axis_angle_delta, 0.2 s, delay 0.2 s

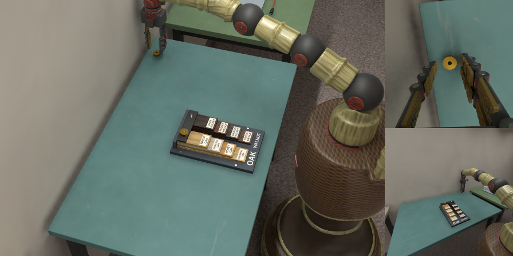R 742 -478 49, 0 0 -100, -94 34 0, 44. Base. Camera 579 1215 1487, 1 -65 -76, -100 0 -1

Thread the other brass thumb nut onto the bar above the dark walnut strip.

position: -0.1 0.2 -0.1; rotation: -0.25 -0.54 -0.81 0.1
base: 0.0 0.0 0.0
